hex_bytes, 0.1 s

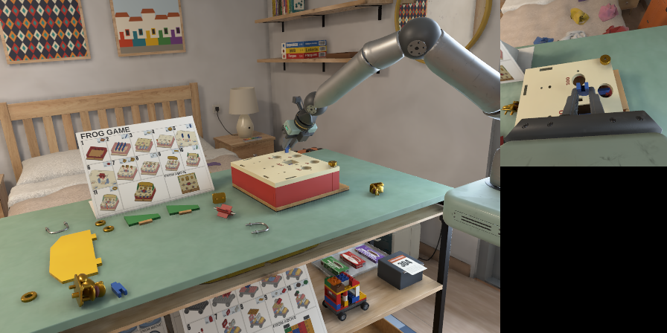R 116 345 1361, -37 72 59, 88 6 47, 19. Base. Camera 502, -2 29 96, 100 7 0

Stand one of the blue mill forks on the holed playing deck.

7CE7DF81A8038017E1EC4800800800
